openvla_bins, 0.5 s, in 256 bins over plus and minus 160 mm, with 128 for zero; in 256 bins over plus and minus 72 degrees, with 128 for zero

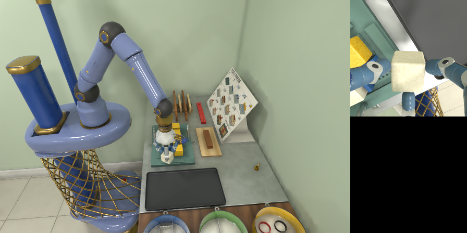R -37 170 943, 3 81 59, -85 33 -42, 46, tips 0 -33 146, 27 16 146, -26 15 146. Base. Camera 817, -2 -80 -60

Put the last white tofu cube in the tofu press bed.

122 91 172 126 88 97 57 128 128 128 128 128 128 128 128 128 128 128 128
